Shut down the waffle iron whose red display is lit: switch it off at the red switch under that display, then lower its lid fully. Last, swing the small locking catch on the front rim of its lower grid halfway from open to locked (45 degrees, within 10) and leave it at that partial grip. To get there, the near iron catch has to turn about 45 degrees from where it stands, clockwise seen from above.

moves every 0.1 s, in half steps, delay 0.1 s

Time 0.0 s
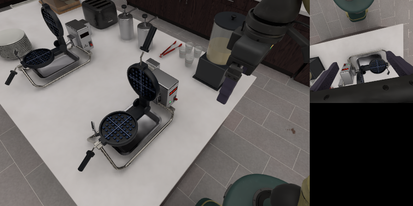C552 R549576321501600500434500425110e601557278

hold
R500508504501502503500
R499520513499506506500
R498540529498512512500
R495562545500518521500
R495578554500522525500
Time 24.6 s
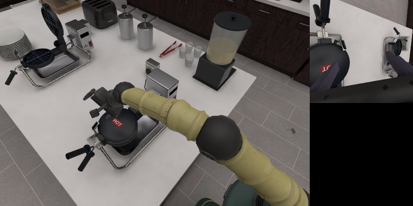C552 R443653361438573528433432530110e538592296

done
